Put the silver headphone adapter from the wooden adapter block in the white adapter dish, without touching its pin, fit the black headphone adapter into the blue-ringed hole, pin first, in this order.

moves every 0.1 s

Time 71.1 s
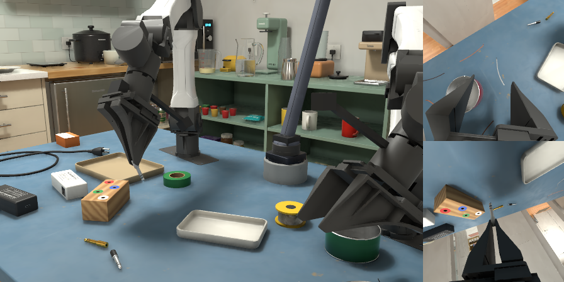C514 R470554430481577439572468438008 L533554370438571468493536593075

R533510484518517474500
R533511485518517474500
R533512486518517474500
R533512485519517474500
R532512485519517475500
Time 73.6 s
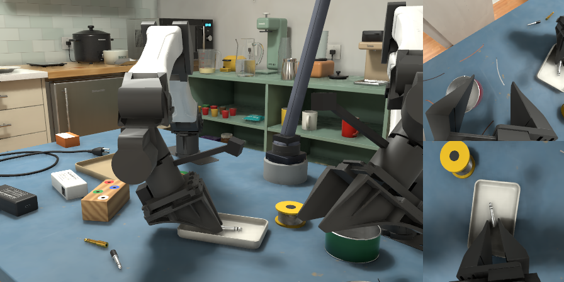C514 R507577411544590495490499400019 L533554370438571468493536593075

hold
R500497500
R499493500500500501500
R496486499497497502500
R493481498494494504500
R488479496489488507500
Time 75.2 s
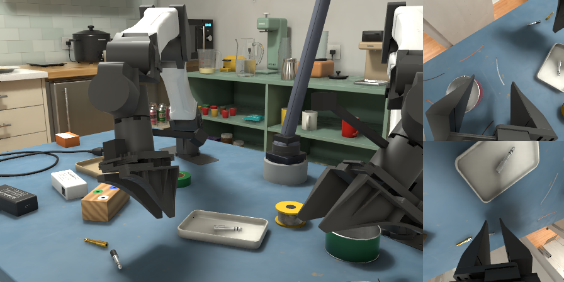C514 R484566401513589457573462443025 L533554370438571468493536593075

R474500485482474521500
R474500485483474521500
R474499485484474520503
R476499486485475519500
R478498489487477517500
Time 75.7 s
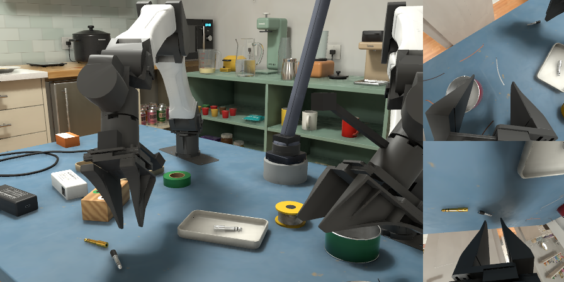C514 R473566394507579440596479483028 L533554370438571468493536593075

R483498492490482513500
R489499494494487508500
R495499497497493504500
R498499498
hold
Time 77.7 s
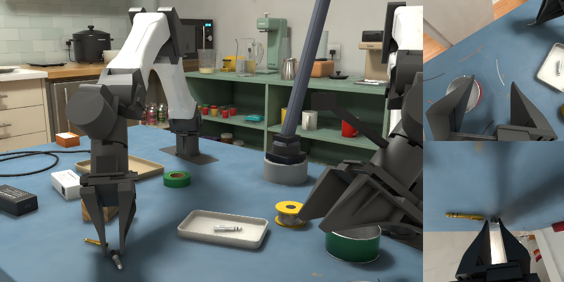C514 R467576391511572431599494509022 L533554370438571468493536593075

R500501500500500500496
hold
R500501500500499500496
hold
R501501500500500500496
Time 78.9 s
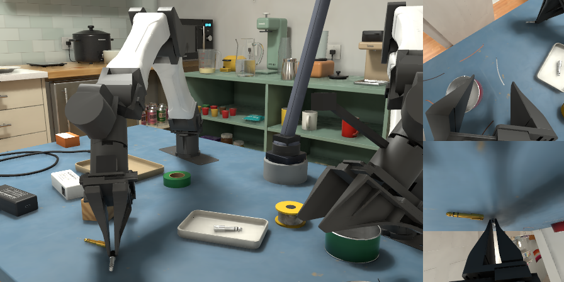C514 R466575391511572431599494509008 L533554370438571468493536593075

R499481508504496506500
R496479515507492512500
R496480522511488517500
R496482528515485522500
R495484532517484524500
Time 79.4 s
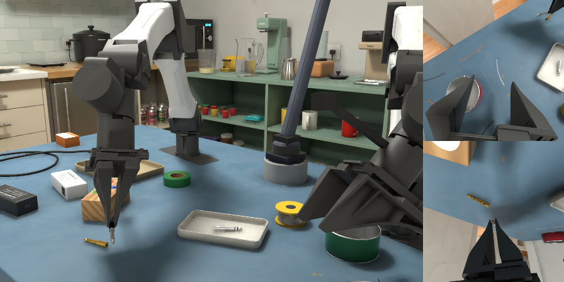C514 R465567399504582443596512524008 L533554370438571468493536593075

R495486534518483525500
R495487534519483524500
R494488533519483524500
R494488533520483524500
R493489532520483524500
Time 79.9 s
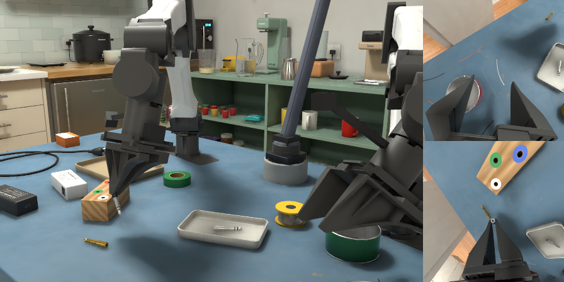C514 R463561415481593470575534557008 L533554370438571468493536593075

R493489530521484524500
R493489529521484524500
R493489529521484523500
R492490529522484523500
R492491527522485523500
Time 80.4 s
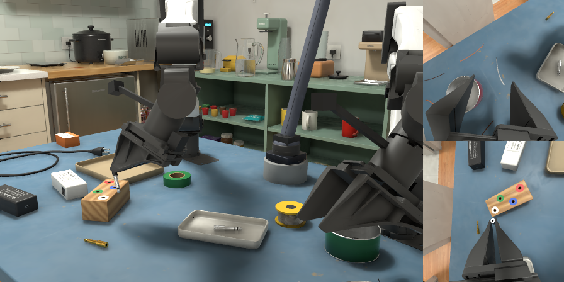C514 R460557429451587494543531585008 L533554370438571468493536593075

R492493526522486522500
R493494524520486520500
R494499520516489517500
R496503515512492512500
R498505509507495507500
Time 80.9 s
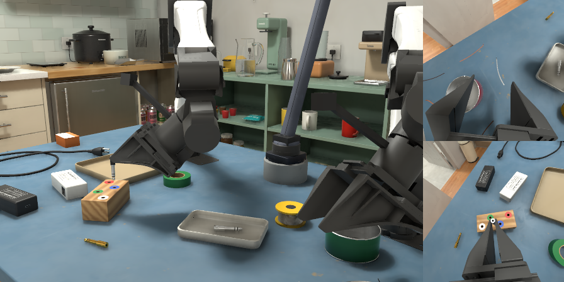C514 R458556440428569506519512597008 L533554370438571468493536593075

R499504504
hold
hold
hold
R500502501499499499500
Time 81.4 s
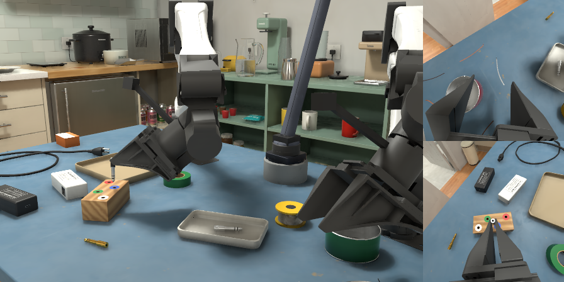C514 R457557441426567506517509598008 L533554370438571468493536593075

R499504502498498498500
R500506501498498498500
R501507500
R500508500
R499509500
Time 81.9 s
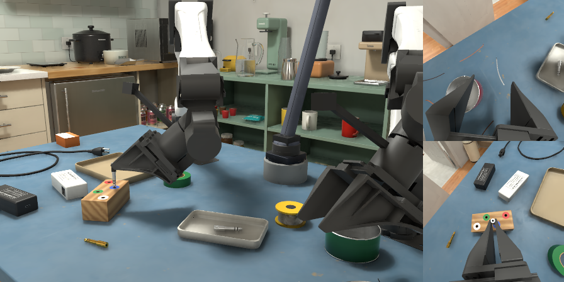C514 R457560442427569504516511598008 L533554370438571468493536593075

R500511500
R500513500
R500514499
R501514499
R500513499
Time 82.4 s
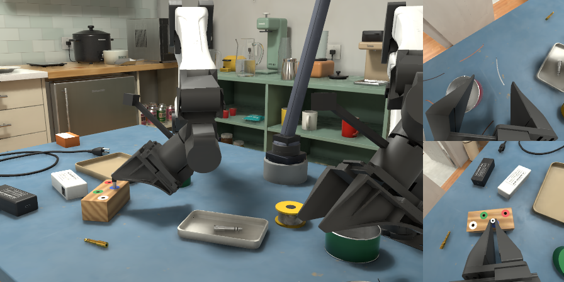C514 R457566442427568504515511598008 L533554370438571468493536593075

R500512499
R501509499
hold
hold
hold
R500502500500500499514
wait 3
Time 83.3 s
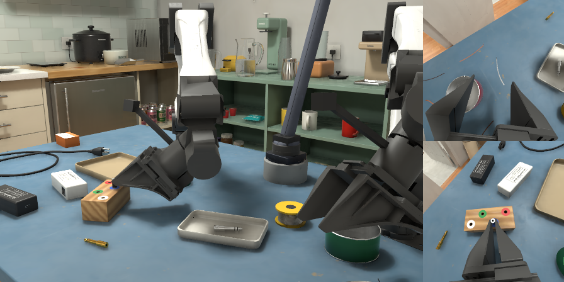C514 R457568442427568504515511598008 L533554370438571468493536593075

hold
hold
hold
hold
R501500500500501499503
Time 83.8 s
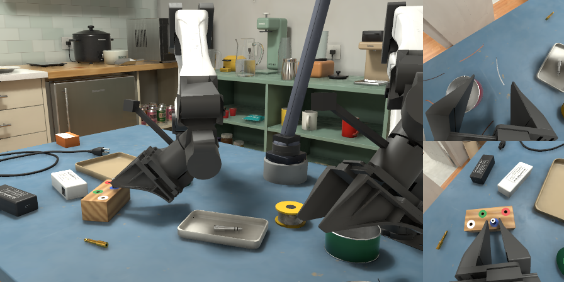C514 R457568442427568504515511598025 L533554370438571468493536593075

R502496500
R503488499500500499510
R505479500
R508470499500500500517
R513464499
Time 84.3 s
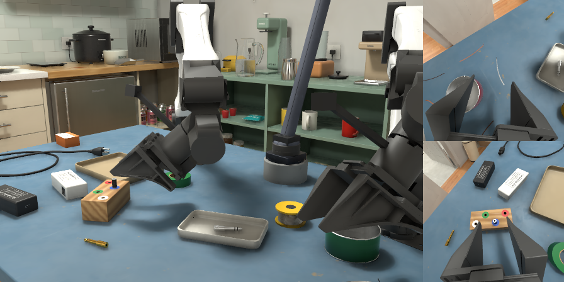C514 R460559441428569504515511598052 L533554370438571468493536593075

R514466499500500499508
R511473500
R507483501
hold
R502497500
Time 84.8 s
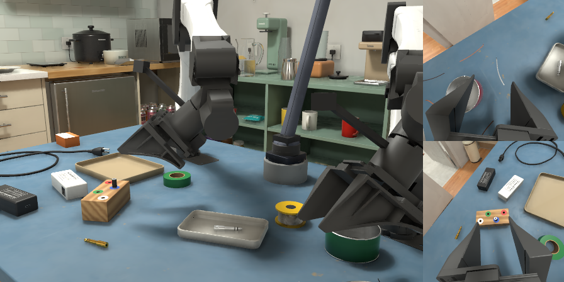C514 R463550441428569504515510598060 L533554370438571468493536593075

R501499500
hold
hold
hold
hold
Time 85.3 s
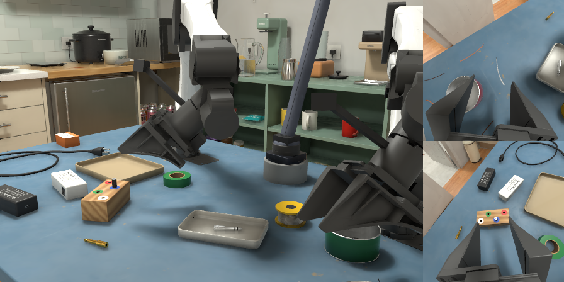C514 R463550441428569504515511598060 L533554370438571468493536593075

hold
hold
hold
hold
hold
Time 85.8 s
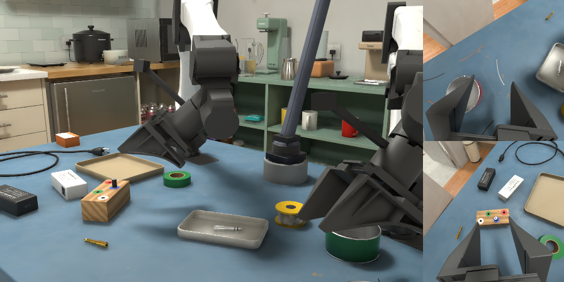C514 R463550441428569504515511598060 L533554370438571468493536593075

done
